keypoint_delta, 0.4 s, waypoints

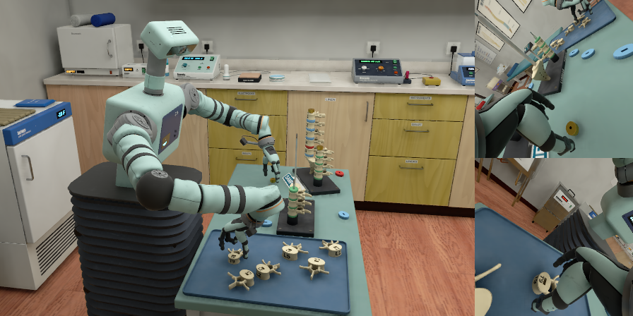R -18 686 1050, 0 100 0, -83 0 56, 43, tips 13 2 105, 13 78 105, 5 37 62. L 120 669 1524, -1 100 0, -53 0 85, 40, tips 13 -4 104, 13 -77 105, 5 -37 62. Base. Camera 724, 0 36 93, 100 1 0

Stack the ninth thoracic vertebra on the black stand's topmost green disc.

R500515500484501511516501490t500512500i500486500m500500500 L498526500510500488493500515t500491500i500513500m500500500 B500500500
